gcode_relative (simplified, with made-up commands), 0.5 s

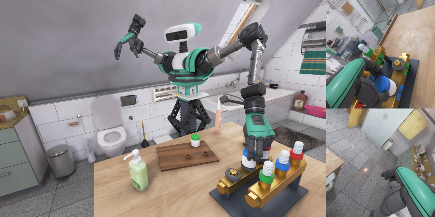R 429 31 1396, 0 0 -100, 100 0 0, 96, tips 15 -12 123, 21 106 124, 4 106 125, -13 107 122, -28 104 102. L 227 710 1051, 1 0 -100, -65 -76 -1, 35, tips 15 -20 124, 23 -70 125, 6 -71 125, -10 -42 56, -22 -41 51. Base. Camera 677 972 1393, -41 -85 -34, -89 46 -7

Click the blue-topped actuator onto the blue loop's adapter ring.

T2 G91 G1 X-0.5 Y0.1 Z3.2 A0.0 B0.0 C0.0 S20.2
T2 M100 (thumb) -1.8 10.4 6.1
T2 M100 (index) 0.4 -5.6 2.7
T2 M100 (middle) 0.3 -5.2 2.5
